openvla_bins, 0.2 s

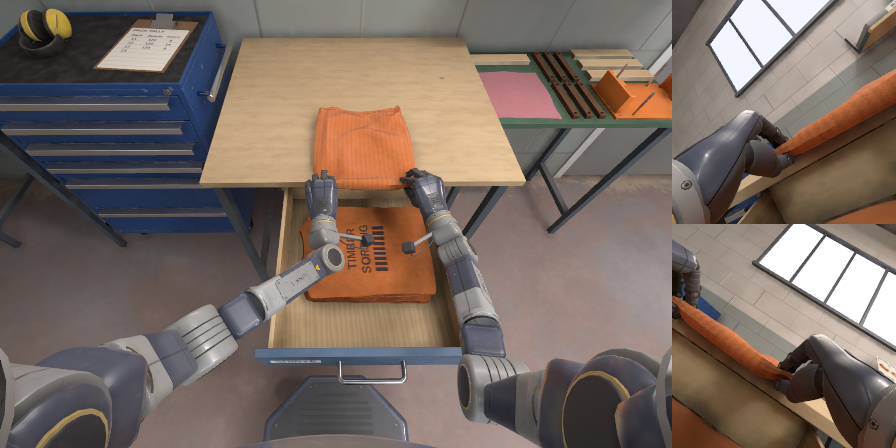R 188 -112 823, -27 -41 87, -16 -87 -46, 4, tips 16 36 125, 22 55 127, 5 55 127, -12 48 122, -27 49 110. L -22 -110 823, -5 -45 89, 2 89 45, 3, tips 16 -38 125, 21 -56 127, 7 -56 127, -13 -50 123, -28 -49 109. Base. Head 0 57. Camera 775, 0 -54 -84

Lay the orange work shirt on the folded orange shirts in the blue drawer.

129 121 120 122 125 130 0 128 128 128 128 128 128 128 128 128 128 128 129 128 128 128 128 122 120 123 128 130 0 128 128 128 128 128 128 128 128 128 128 128 128 128 128 128 128 128 128 128 128
